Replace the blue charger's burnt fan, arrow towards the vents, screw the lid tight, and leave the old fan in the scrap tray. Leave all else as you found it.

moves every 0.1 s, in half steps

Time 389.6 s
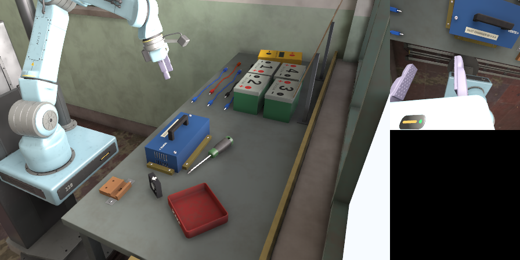C534 R477600468529595489497490401072e390542511

hold
R500496500
R500488500e500490500
R500478500e500476500
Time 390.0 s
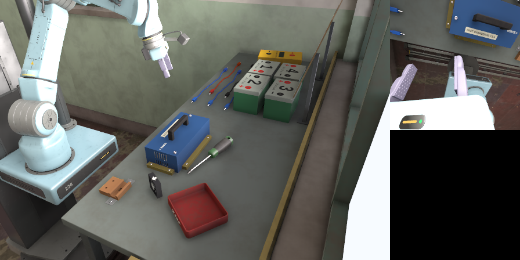C534 R477598468529595489497490401072e390541511

R500470500e500466500
R500460500e500462500
R500452500e499460498
R500452500e499458498
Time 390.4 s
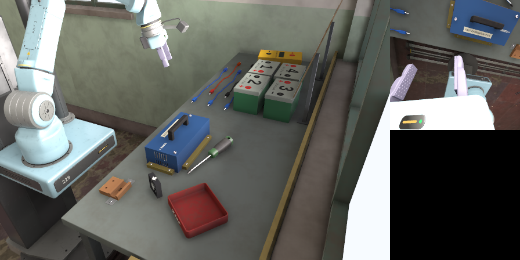C534 R477588468529595489497490401072e390533510

R500458500e500458500
R500458500e500458500
R500456500e500458500
R499458498e500460500
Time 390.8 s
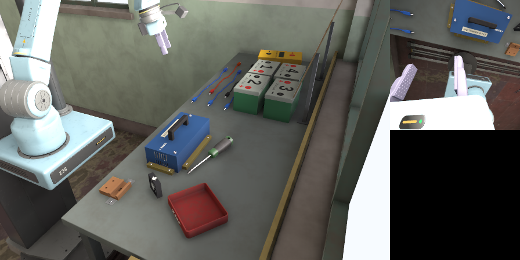C534 R477579468529595489497490401072e389524510

R500462500e500460500
R500460500e500458500
R500460500e500458500
R500458500e500458500
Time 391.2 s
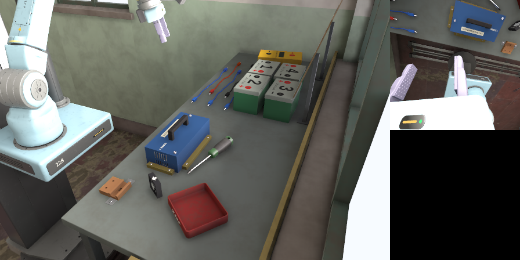C534 R477570468529595489497490401072e389515510

R500458500e500458500
R500458500e500458500
R500462500e501460502
R500460500e500460500
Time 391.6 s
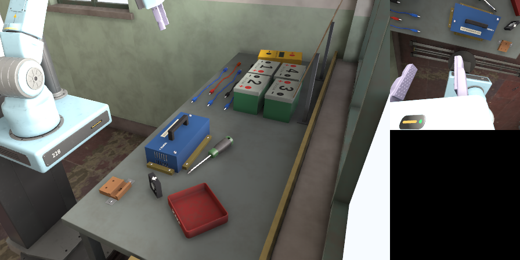C534 R477561468529595489497490401072e389506510

R500460500e500460500
R500462500e500460500
R500460500e500460500
R500462500e500460500
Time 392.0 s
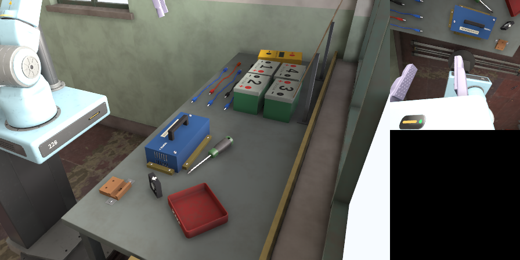C534 R477553468529595489497490401072e389497510

R500468500e501460502
R500480500e504470502
hold
R500498500
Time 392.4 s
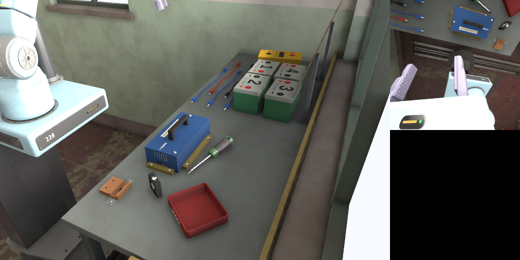C534 R477548468529595489497490401072e390491511

hold
hold
hold
R509518488502490496500
R516542475503478490500
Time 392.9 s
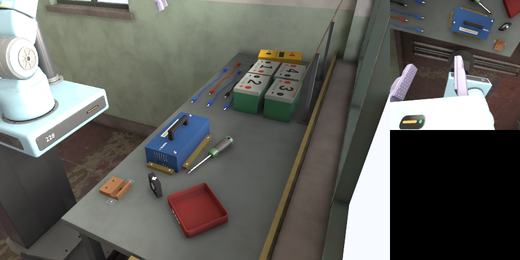C534 R478550468530595491499490400072e390490509

R523562462505468486500
R525572458506462482500
R524570459508464481500e539472414
R521564461508466484500e548488432
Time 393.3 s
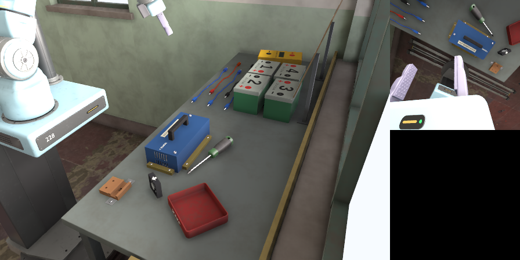C534 R483565459542591504524493403072e397484494

R520558467507468487500e559504452
R520556467509470485500e568514460
R519554465511472484500e575524470
R517556467510470487500e585536472
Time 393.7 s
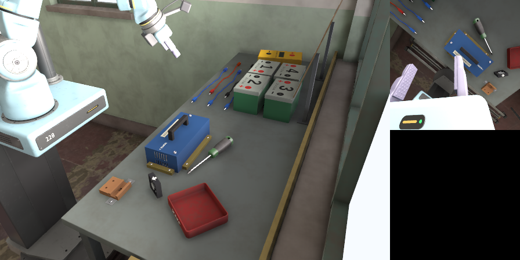C534 R487577451549585520544496410072e412487485

R521562466512466486500e599552468
R523568462513464485500e609566458
R522574457518462484500e617580445
R523576454519460482500e614592429
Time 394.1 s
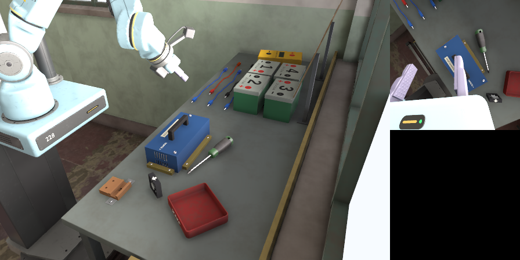C534 R492592443549576542566499425072e435501477

R521570458518464484500e596590428
R515552471514472489500e564572442
R508530484508484494500e536544465
R502512493503494498500e513518485
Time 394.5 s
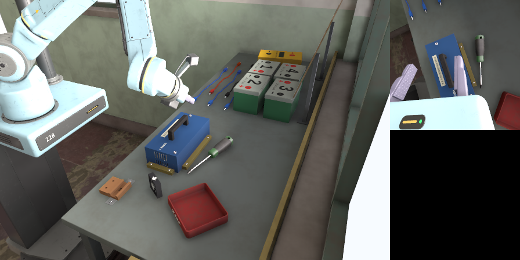C534 R496604436545567559580500440072e451517464

hold
hold
R504502499498500501480
R520508500495502504500e514524522
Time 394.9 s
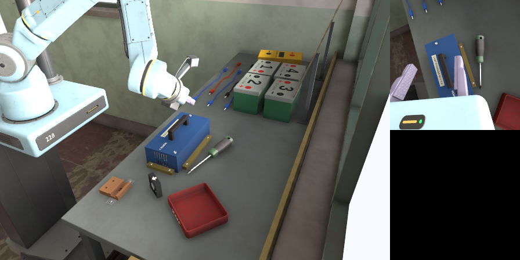C534 R496604436544567560580500441071e451517464

R540518499492504506500e526548540
R562530502489506509500e531564547
R578540500486508511500
R580550499483508514500
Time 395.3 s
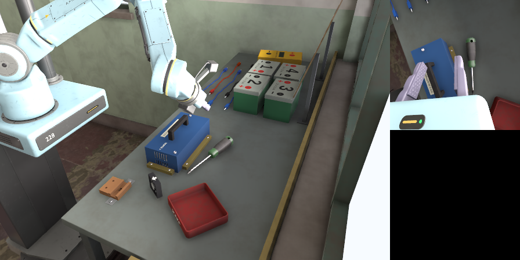C534 R506609436542573554578500438052e458530473

R573562499484510515500e529582528
R560574499484510515500e525576516
R549578498484508512500e519574515
R534564499487508510500e516564511
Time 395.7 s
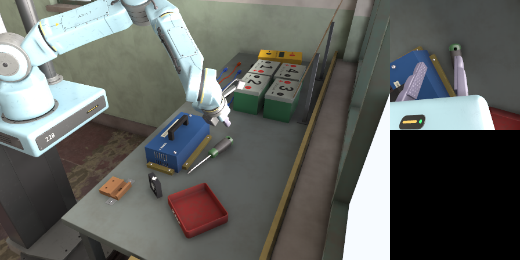C534 R522626436536584540574501433052e463548478

R522546498492506506500
R510524497
hold
hold
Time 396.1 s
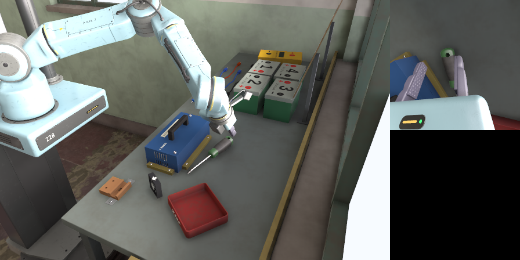C534 R525632436534587536572500431052e465554478

R500498500498500501500
hold
hold
R499514498487500513490e500510510
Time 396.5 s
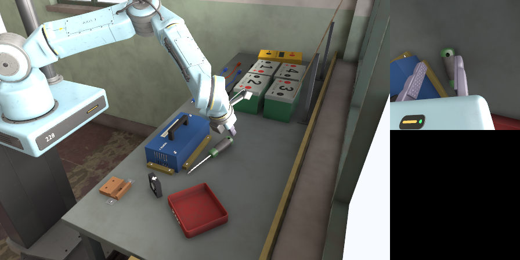C534 R525632436534587536572500431052e465554479

R496526498474500525500e498512520
R497534500466498531500e499514516
R498534497466498531500e500518513
R498534497474498525500e502522506
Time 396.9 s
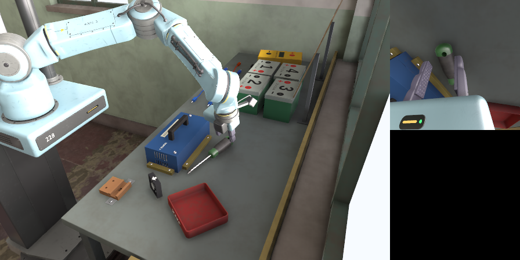C534 R525638435514598515573500432042e464557482

R496534498481500518500e504526505
R499532498489500509500
R500526500
R500516500
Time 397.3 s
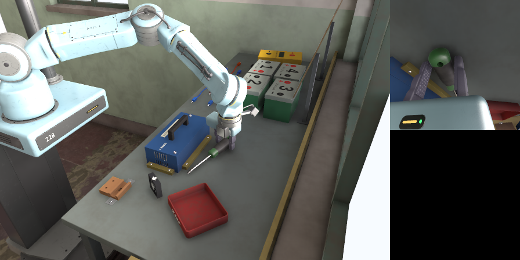C534 R524645435506600506573500432042e465563483

hold
hold
hold
R498500501501500502496
R497500502501500502480
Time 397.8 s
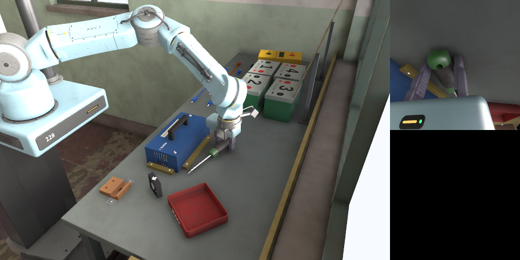C534 R524646435506600506573500432042e465563482

R497500502
hold
hold
hold
